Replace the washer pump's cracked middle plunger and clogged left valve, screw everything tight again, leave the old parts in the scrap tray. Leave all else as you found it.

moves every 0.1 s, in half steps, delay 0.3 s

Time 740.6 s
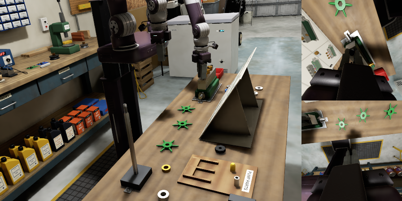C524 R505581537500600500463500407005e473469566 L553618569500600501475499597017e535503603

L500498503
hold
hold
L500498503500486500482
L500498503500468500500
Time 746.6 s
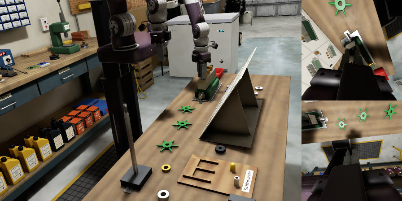C524 R505581537500600500463500407005e473469566 L553618569500600500475500597017e534503604

hold
hold
hold
L498500501500486500482
L500500503500468500500
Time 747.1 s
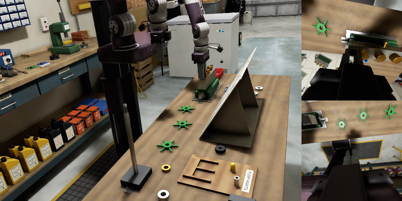C524 R505581537500600500463500407005e473469566 L553618569500600500548500588017e534503604

L498498501500432500500
L498498501500400500500
L498498501499384498500
L498498501499380498500
L498498501500382500500
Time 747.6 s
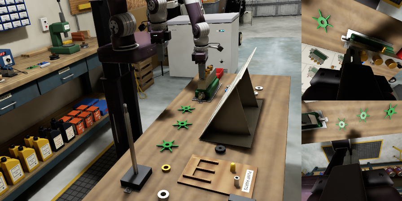C524 R505581537500600500463500407005e473469566 L553618570500600501523500597010e534503604

L498498501500382500500
L498498501500382500500
L498498501500382500500
L498498501500382500500
L498498501500382500500
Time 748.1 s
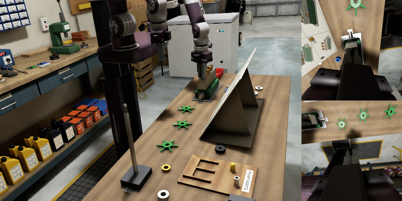C524 R505581537500600500463500407005e473469566 L553618570500600500424500566010e534503604

L498498501500382500500
L498498501499382498500
L498498501499380498500
L498498501500380500500
L498498501498382501500
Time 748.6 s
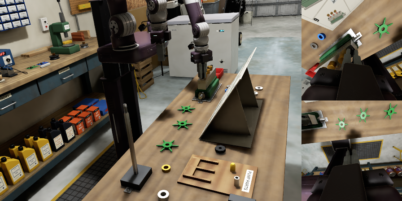C524 R505581537500600500463500407005e473469566 L553618570500600501407500463010e534503604

L498498501499382498500
L498498501500382500500
L500498503500382500500
L500498503499382498500
L500498503499382498500
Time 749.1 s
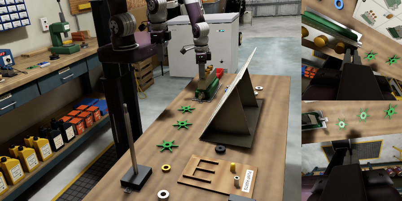C524 R505581537500600500463500407005e473469566 L553618570500600501491501400010e534503604

L500498503500380500500
L500498503500382500500
L500498503499382498500
L500498503499390498500
L500498503500430500500
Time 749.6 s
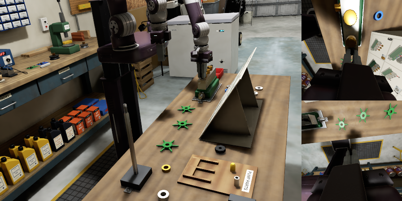C524 R505581537500600500463500407005e473469566 L553618569500600500585501447010e534503605

L500498503500474500500
hold
hold
hold
hold
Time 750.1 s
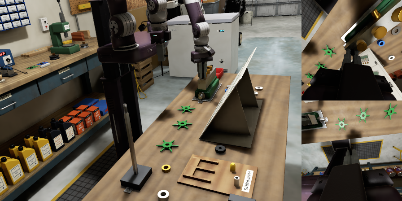C524 R505581537500600500463500407005e473469566 L553618569500600500598500519010e534503605

L498498501500514500510
L498498501500532500507
L498500501500568500500
L498500501500600500500
L498498501500616500500
L500498503500618500500
L498498504500618500500
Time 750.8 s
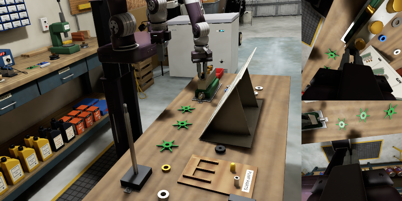C524 R505581537500600500463500407005e473469566 L553618569500600500600500493017e534503604

L498498504498618501500
L498498501498618501500
L500498503500618500500
L500498503500620500500
L498498501500620500500
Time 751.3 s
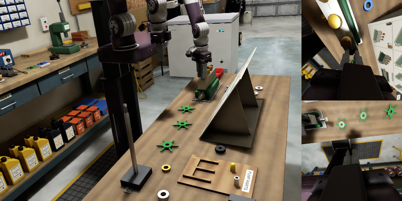C524 R505581537500600500463500407005e473469566 L553618569500600500540500409017e534503605

L498498501500618500500
L500498503500618500500
L500498503500618500500
L500498503500618500500
L498498501500618500500
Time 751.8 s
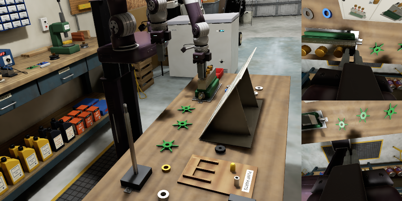C524 R505581537500600500463500407005e473469566 L553618569500600500437500423017e534503605

L498500501500618500500
L500500503500618500500
L500498503500620500500
L500498503500618500500
L497498503500618500500
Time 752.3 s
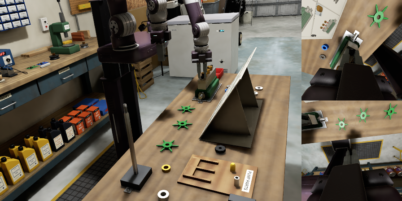C524 R505581537500600500463500407005e473469566 L553618569500600500402500521017e534503605

L497498503500618500500
L500498503498618501500
L500498503498618501500
L500498503499610498500
L498498501499570498500
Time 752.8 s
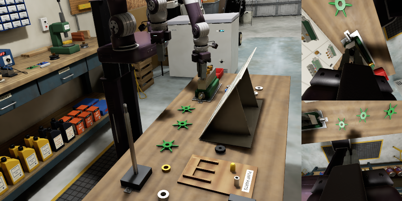C524 R505581537500600500463500407005e473469566 L553618569500600501475499597017e534503604

L498498501500526500500
hold
hold
L500498503500486500483
L501498504500466500500
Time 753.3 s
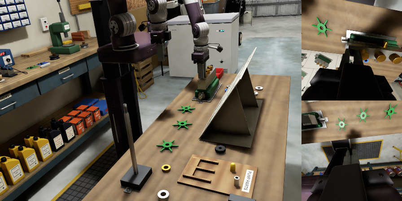C524 R505581537500600500463500407005e473469566 L553618569500600500548500588017e534503605

L498498501499432498500
L498498501500400500500
L498498501500386500500
L498498501500380500500
L498498501500382500500
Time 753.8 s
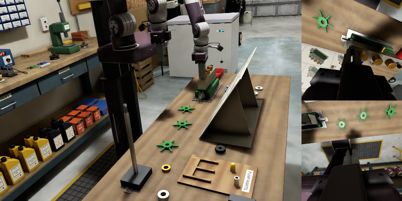C524 R505581537500600500463500407005e473469566 L553618570500600500523500597010e534503605

L498498501500382500500
L498498501500382500500
L498498501500382500500
L498498501500382500500
L498498501500382500500
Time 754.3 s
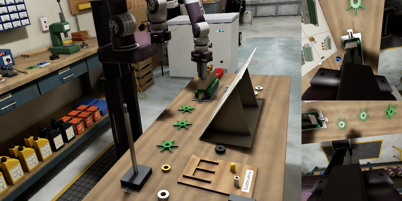C524 R505581537500600500463500407005e473469566 L553618570500600500425500566010e534503605

L498498501500382500500
L498498501500382500500
L498498501500382500500
L498498501500380500500
L498498501500380500500
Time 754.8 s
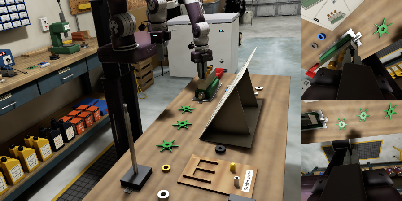C524 R505581537500600500463500407005e473469566 L553618570500600500407500463010e534503605

L498498501500382500500
L500500503500382500500
L500498503500382500500
L500498503500382500500
L498498501500382500500
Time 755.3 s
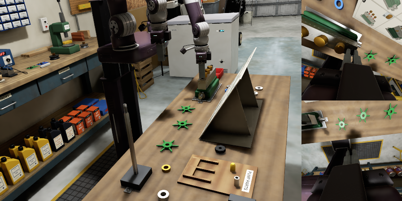C524 R505581537500600500463500407005e473469566 L553618569500600500492500400010e534503605

L498498501500380500500
L500496503499382498500
L500494503500382497500
L500494503500390500500
L498496501500430500500
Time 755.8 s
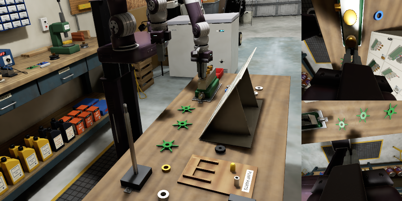C524 R505581537500600500463500407005e473469566 L553618569499600500585501447010e534503605

L498498501500474500500
hold
hold
L498498504500500500510
L498498504500500500507
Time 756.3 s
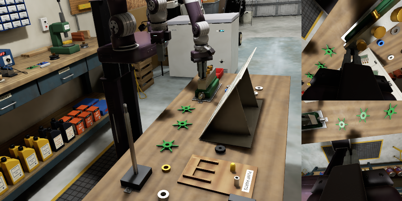C524 R505581537500600500463500407005e473469566 L553617569500600500598500519010e534502605

hold
hold
L500490503500502500500
L501474504500506500500
L508466519500520500540
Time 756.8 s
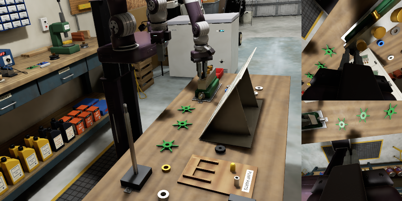C524 R505581537500600500463500407005e473469566 L553617570500600500598500519017e534502605

L520472546500540500540
L529482567500558500524
L534492576500566500500
L530496568500558500500
L523498551500542500500
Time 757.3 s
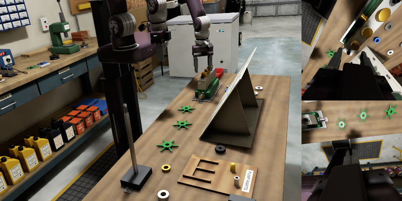C524 R505581537500600500463500407005e473469566 L556611576500600500600500498062e534497609

L515500534502526499500
L506500521502516499500
L502498509
L501498504500502500500
hold
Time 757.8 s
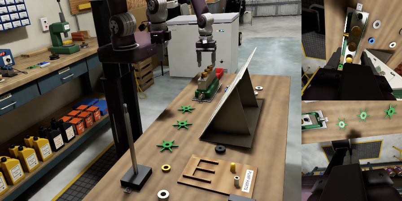C524 R505581537500600500463500407005e473469566 L562611589500600500591500458062e539494618

hold
hold
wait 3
L498522501
L500544503
L500548503
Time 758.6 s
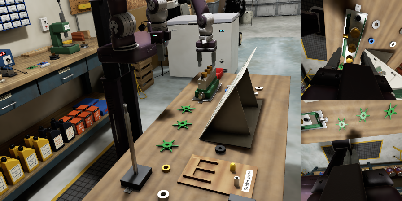C524 R505581537500600500463500407005e473469566 L563610590500600500590500456062e539493618

L500540503
L498536501
L498532501
L498524501
L498516501
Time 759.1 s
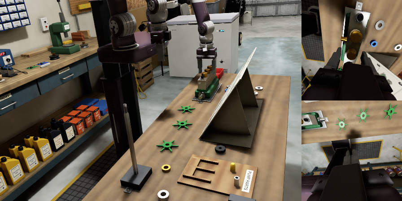C524 R505581537500600500463500407005e473469566 L563621590500600500590500456062e542500615

hold
hold
L498498504500500500460
L498498504500500500460
L498498501500500500460
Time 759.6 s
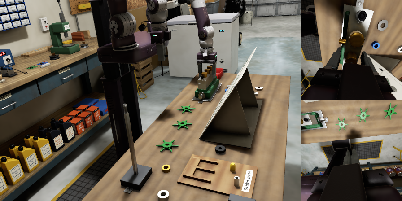C524 R505581537500600500463500407005e473469566 L563626590500600500590500456062e544505612

L498498501500500500490
L498498501500500500490
L498498501500500500490
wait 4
L500494500
L500490500
L500484500
L500480500
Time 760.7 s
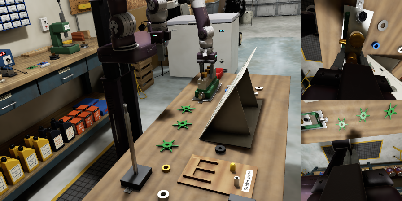C524 R505581537500600500463500407005e473469566 L563626590500600500590500456042e544505612

L498478501
L498480501
L498474501
L501474502
L501478502
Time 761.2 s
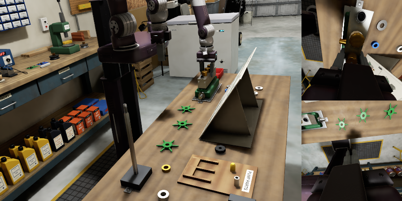C524 R505581537500600500463500407005e473469566 L563624590500600500590500456042e543503613

L498480501
L498470501
L496460501
L480458498
L461462496
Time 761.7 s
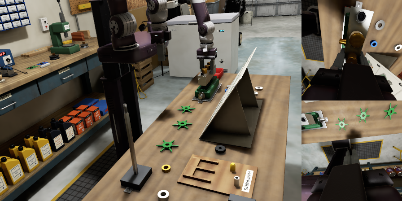C524 R505581537500600500463500407005e473469566 L563620590500600500590500456042e542501614

L430472490
L406484483
L392500482
L396516484
L427552490
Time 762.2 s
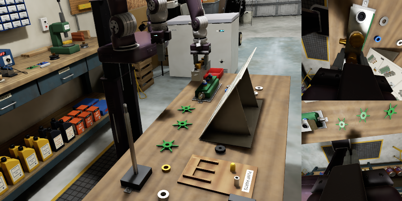C524 R505581537500600500463500407005e473469566 L552613588500600500590500457042e535494616

L465582495
L488588502
L498576504
L500554503
L498538504
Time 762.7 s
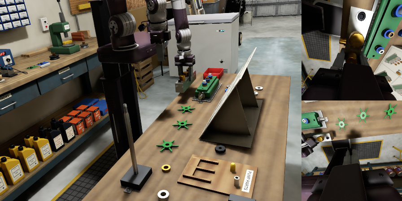C524 R505581537500600500463500407005e473469566 L534628584500600500590500456042e526501606

L497518503
L498508504
hold
L500498503
hold
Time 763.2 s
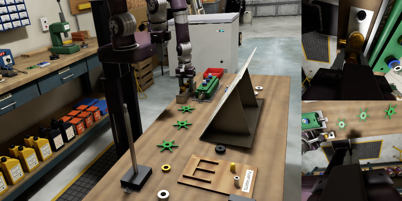C524 R505581537500600500463500407005e473469566 L534641584500600500590500456042e528515599

hold
L498490501
hold
L501492502
hold
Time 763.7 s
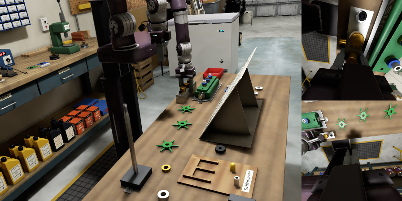C524 R505581537500600500463500407005e473469566 L534641584500600500590500456041e528515599

hold
L498498501500500500520
hold
L498500504
hold
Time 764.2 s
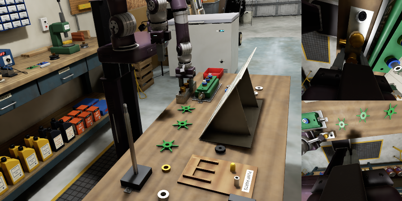C524 R505581537500600500463500407005e473469566 L534641584500600500590500456042e528515599

L500496503
L500482503
L500468503
L500458503
L500452503500502500500
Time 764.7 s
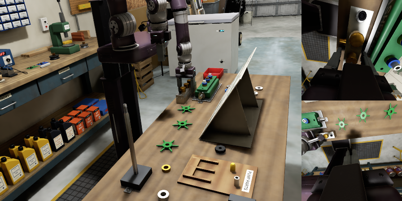C524 R505581537500600500463500407005e473469566 L534640584500600500590500456062e528515599

L504448505500516500500
L516446507500534500468
L550448514500560500500
L582454518503582500500
L601468523503590500500
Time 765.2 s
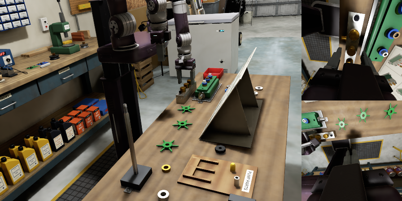C524 R505581537500600500463500407005e473469566 L535628584500600500586500449056e527505604

L601482523500586500500
L579490518500566500500
L554492513502546499500
L530496509500528497500
L515498506500514497500
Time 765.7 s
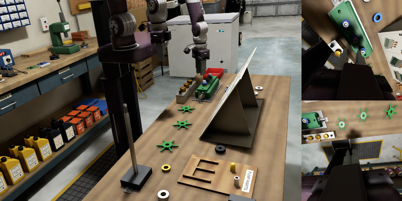C524 R505581537500600500463500407005e473469566 L557619589499600499531500405030e538499613

hold
hold
L501498502500500500500
hold
hold
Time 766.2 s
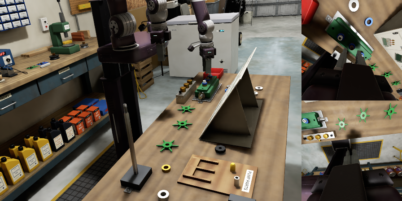C524 R505581537500600500463500407005e473469566 L563619590500600500513500401030e542499615

hold
hold
L497516503
L497534503
L498536501
L500528500
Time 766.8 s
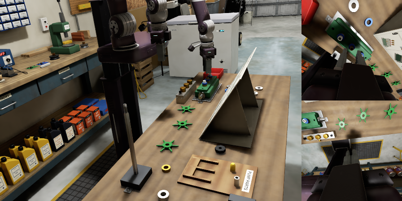C524 R505581537500600500463500407005e473469566 L563619590500600500513500401030e542499615

L498520501
L498512501
hold
L500500503
L500498503499500498470
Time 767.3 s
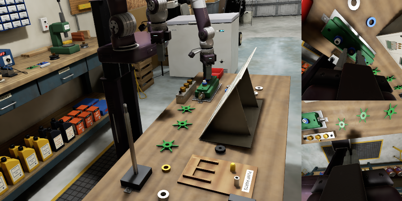C524 R505581537500600500463500407005e473469566 L563627590500600500513500401030e545506612

hold
L498498501500500500500
hold
hold
hold
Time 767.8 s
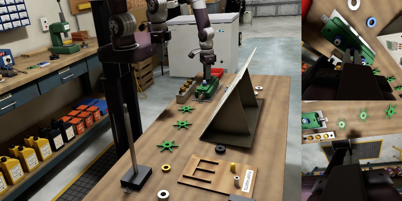C524 R505581537500600500463500407005e473469566 L563628590500600500513500401013e545506612

L498480501
L497462503
L498452504
L500454513500502500500
L511466542500504500500
L522478575500506500500
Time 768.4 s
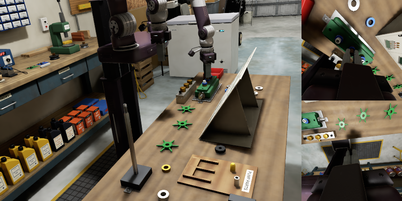C524 R505581537500600500463500407005e473469566 L563624590500600500513500401013e544503613

L528490604501508502500
L533496620503510500500
L537498627502510499500
L535500629502510499500
L534500627503510500500
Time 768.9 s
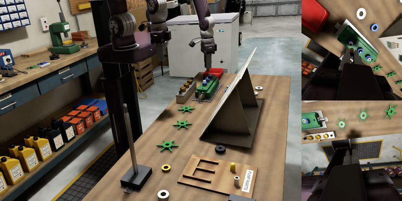C524 R505581537500600500463500407005e473469566 L567616604500600499509499400013e545495624

L534500627504510499500
L533508620504508499500
L530518610503508497500
L522532580502508499500
L512542547503506500500
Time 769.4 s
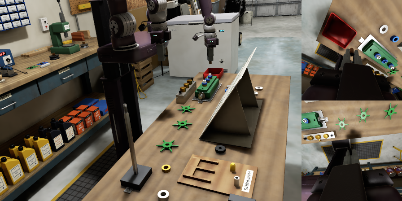C524 R505581537500600500463500407005e473469566 L577616637500600499500499400013e553493645

L504536520
L499520506502502499500
L498508501
hold
hold
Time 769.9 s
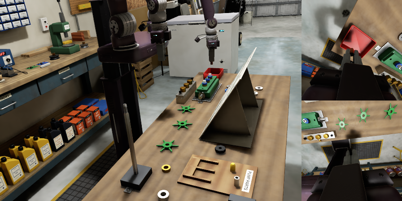C524 R505581537500600500463500407005e473469566 L582624655499600500494500400013e561500656

hold
hold
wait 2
L505518496
L511538494
L507548496
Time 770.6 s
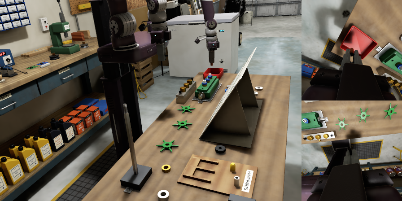C524 R505581537500600500463500407005e473469566 L582626655500600500494500400013e562501656

L503548497
L500544500
L498538501
L497526500
L497514500
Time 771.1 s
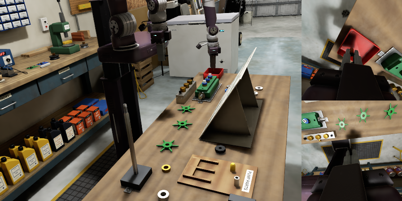C524 R505581537500600500463500407005e473469566 L584635654499600500494500400013e567510656

L498506501
hold
hold
hold
L498500501500500500513
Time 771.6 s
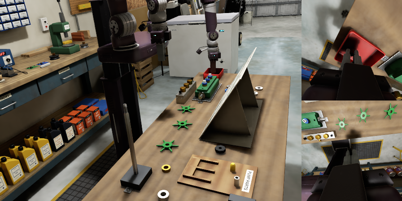C524 R505581537500600500463500407005e473469566 L584642654500600500494500400013e569516655

hold
hold
L497498500
L497488500
L497472500
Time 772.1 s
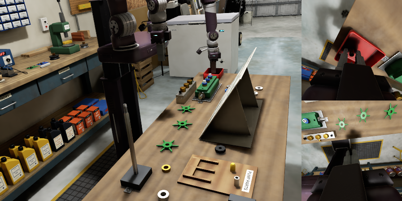C524 R505581537500600500463500407005e473469566 L584642654500600500494500400026e569516655

L497456500501502502500
L496446501501506507500
L497436487500512510508
L501422466499520506500
L507426435500524500500
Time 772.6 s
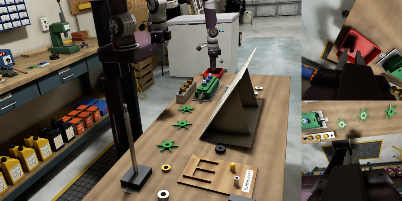C524 R505581537500600500463500407005e473469566 L584636654499600500492500400026e567511655

L510446404499526493500
L513464386496528488500
L514472378491528489500
L515474376488528489500
L515476376488528489500
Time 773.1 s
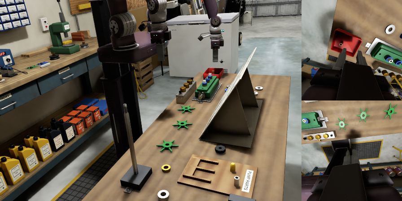C524 R505581537500600500463500407005e473469566 L585619638499600501473501404034e559498647

L514476375487528487500
L516474374485528481500
L515474379485528479500
L514474385488526479500
L513476399489522483500
